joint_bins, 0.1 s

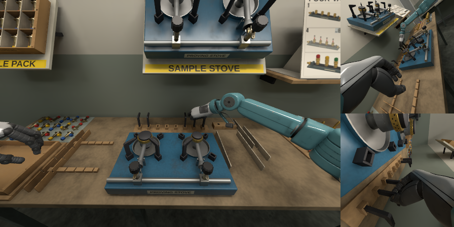R joints 96 35 -80 74 95 -42 -71, 719 -136 83, 64 0 -76, 1 100 0, 4, tips 15 38 125, 21 57 126, 4 56 126. L joints 124 105 -90 117 124 -67 -36, 409 385 182, 17 -20 -97, -65 72 -26, 22, tips 15 -28 124, 21 -65 125, 5 -65 125. Torso joints 186. Base. Head 0 33. Camera 212 0 439, 84 0 -54, 0 -100 0

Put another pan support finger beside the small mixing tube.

130 128 129 129 128 126 129 0 128 128 128 128 128 128 128 128 128 128 128 128 128 128 128 128 58 128 128 128 128 128 128 128 128 128 128 128 128 128 128 128
